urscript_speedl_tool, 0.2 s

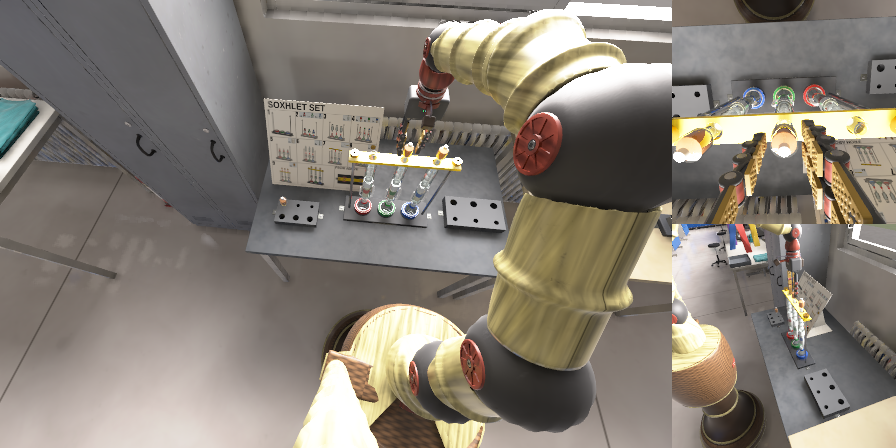R 216 592 520, 0 100 0, -99 0 10, 40. Base. Camera 1736, 0 91 42, 100 0 0

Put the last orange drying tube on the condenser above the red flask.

speedl(in_tool([0.000, 0.004, -0.131, 0.00, 0.00, 0.00]), a=5)
rq_move(177)
set_base([0.000, 0.000, 0.00])
